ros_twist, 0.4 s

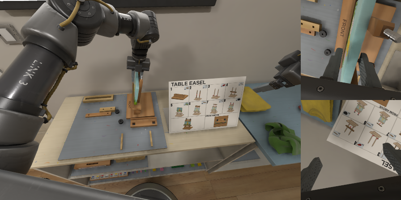R 531 -360 1133, 57 0 -82, -63 64 -44, 110. L 631 168 996, -3 17 -98, 25 -95 -17, 30. Camera 130 13 1380, 68 11 -73, 15 -99 0

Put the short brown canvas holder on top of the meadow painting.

right_twist: {linear: {x: 0.000, y: 0.000, z: 0.000}, angular: {x: 0.00, y: 0.00, z: 0.00}}
right_gripper: {position: 0.110}
left_twist: {linear: {x: -0.091, y: 0.056, z: 0.135}, angular: {x: -0.04, y: -0.08, z: 0.38}}
left_gripper: {position: 0.030}
